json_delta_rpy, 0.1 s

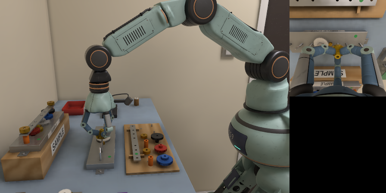R 598 144 916, 0 1 -100, 47 88 1, 12, tips 0 -14 132, 12 7 131, -12 7 131. Base. Camera 507 792 1236, -7 -96 -28, -100 7 1

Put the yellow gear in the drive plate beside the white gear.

{"arm": {"grip": 0.00, "middle": {"middle_x": -0.9, "middle_y": -0.2, "middle_z": 0.8}}}
